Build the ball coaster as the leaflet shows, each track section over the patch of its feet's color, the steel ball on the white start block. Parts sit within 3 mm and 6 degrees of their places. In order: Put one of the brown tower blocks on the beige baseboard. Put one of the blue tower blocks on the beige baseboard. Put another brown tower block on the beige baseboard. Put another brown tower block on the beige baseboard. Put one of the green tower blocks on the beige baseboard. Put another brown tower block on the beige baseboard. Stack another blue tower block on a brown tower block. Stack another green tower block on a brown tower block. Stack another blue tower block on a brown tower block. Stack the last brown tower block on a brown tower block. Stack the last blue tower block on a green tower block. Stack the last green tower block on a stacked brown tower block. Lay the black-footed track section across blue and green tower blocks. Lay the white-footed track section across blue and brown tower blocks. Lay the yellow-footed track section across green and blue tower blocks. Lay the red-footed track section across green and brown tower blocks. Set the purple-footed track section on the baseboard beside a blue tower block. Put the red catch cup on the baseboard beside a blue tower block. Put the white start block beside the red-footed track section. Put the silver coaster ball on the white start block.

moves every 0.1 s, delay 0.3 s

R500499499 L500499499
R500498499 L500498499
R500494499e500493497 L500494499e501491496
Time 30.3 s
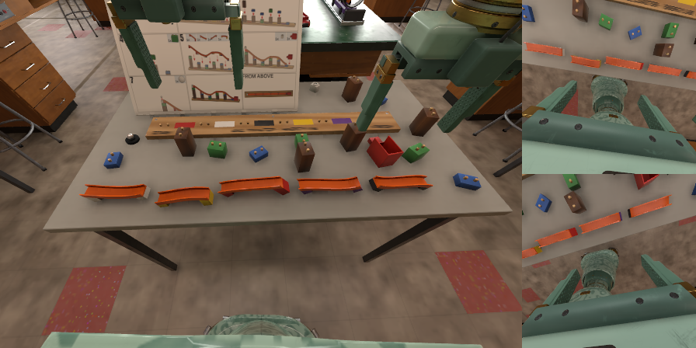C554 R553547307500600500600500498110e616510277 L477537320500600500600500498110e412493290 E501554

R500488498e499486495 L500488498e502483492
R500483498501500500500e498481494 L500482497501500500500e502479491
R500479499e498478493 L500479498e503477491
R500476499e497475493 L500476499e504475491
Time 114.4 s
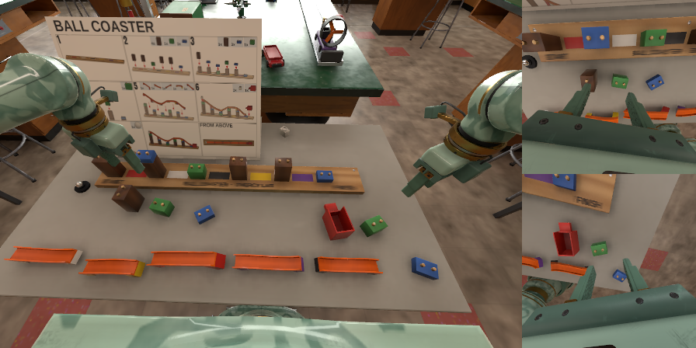C554 R587592309500600500592500540050e635541255 L418595325500600500595500468064e372545270 E501554

L502497490
hold
hold
hold
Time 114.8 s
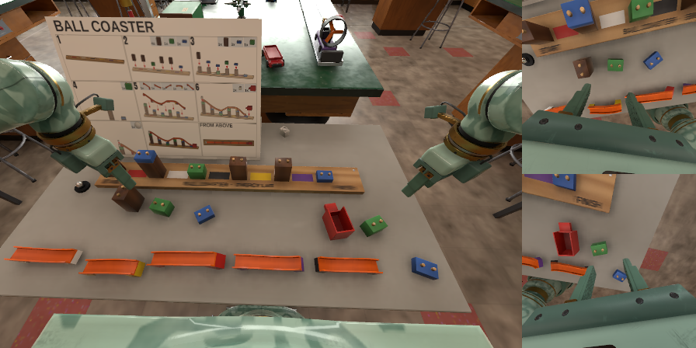C554 R587592309500600500592500540050e635541255 L420592314500600500589501455064e369542264 E501554

B499502499
B498506496
B496513491
B493520486
R499499499 B490526482
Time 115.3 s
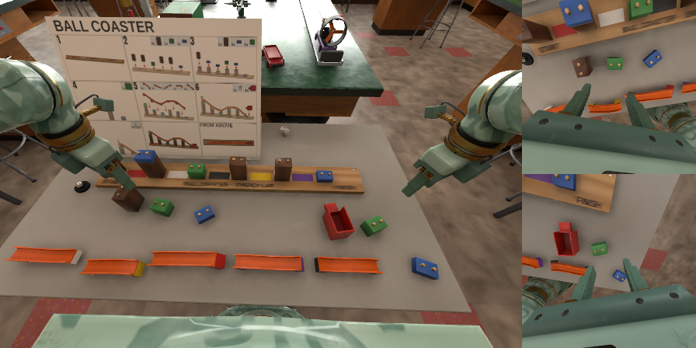C554 R587592309500600500592500540050e635541255 L420591314500600500589500455064e368542263 E501554

B489532478
B488537474
B486541471
B485545470
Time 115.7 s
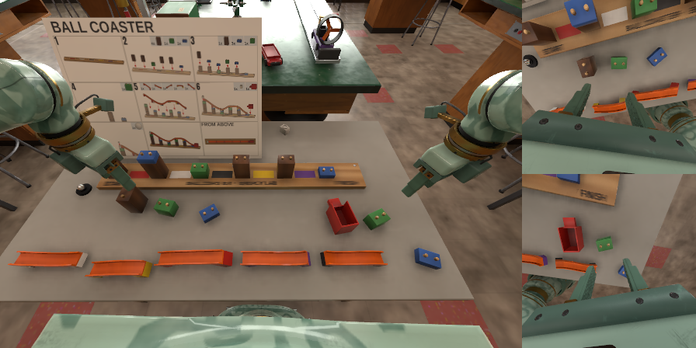C554 R587592309500600500592500540050e635541255 L420592314500600499590500455064e368542263 E501554

B484547468
B483548467
B484548467
B484548467
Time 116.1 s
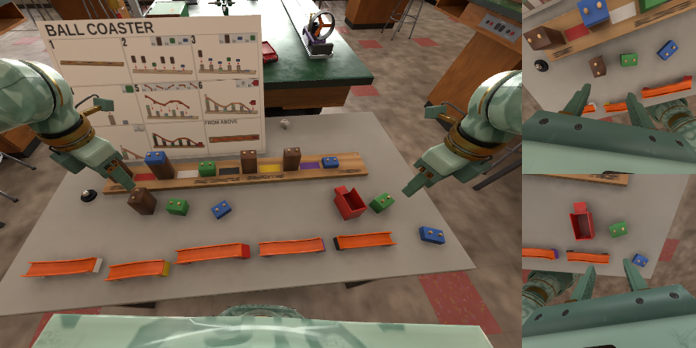C554 R587592309500600500592500540050e635541255 L420591314500600500590500455064e368542263 E501554

B485546469
B486543471
B487538473
B488534476
